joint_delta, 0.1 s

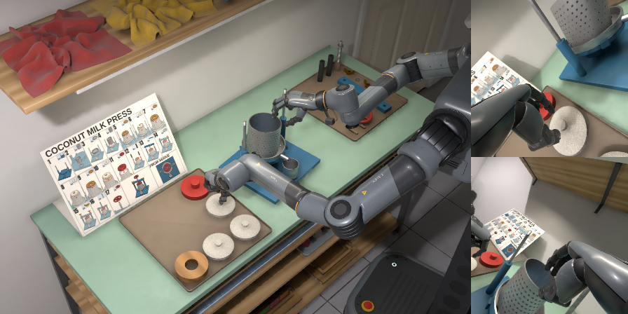R joints 52 23 -71 103 -9 -69 83, 574 139 1003, 45 20 -87, 84 22 49, 30, tips 17 23 124, 26 70 125, 6 70 125, -13 40 67. L joints 22 61 -28 84 74 -44 -22, 628 414 848, 8 6 -99, -86 50 -4, 18, tips 17 -23 123, 26 -70 125, 6 -44 75, -13 -40 67. Torso joints 684. Base. Camera -144 1377 2236, 42 -57 -70, -81 -59 0

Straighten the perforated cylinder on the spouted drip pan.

R489496477476472522529499t500500500i500500500m500500500r500500501 L500502501502500499501501t500500500i500500500m500500500r500500500 T499 B500500500
